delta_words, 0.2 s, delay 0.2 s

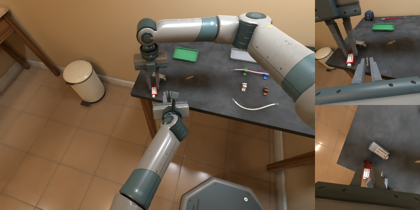R -54 631 440, 1 99 -17, 100 0 6, 24. L 9 635 393, -5 56 83, 100 0 6, 15. Camera 652, -5 88 47, 100 6 0

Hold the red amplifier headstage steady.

R down 1 tipaway 0 close 24 L left 1 down 1 tipaway 0 close 4
